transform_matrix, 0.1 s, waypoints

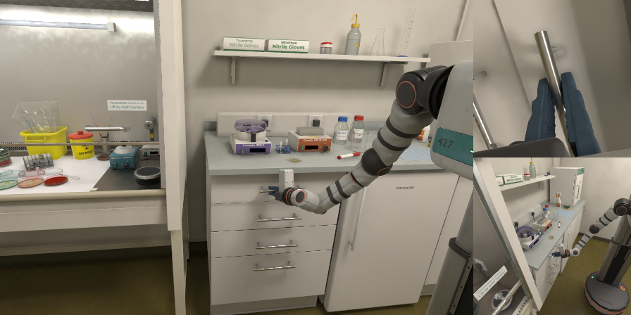R 284 -600 789, 33 -90 -28, 0 -30 95, 12. Camera 590 400 1303, -14 -93 -33, -99 14 3
matrix: 0.943 0.000 0.334 0.284 0.319 -0.300 -0.899 -0.600 0.100 0.954 -0.283 0.789; gripper: 0.012

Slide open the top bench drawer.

matrix: 0.941 0.001 0.338 0.284 0.323 -0.303 -0.897 -0.555 0.101 0.953 -0.286 0.788; gripper: 0.000
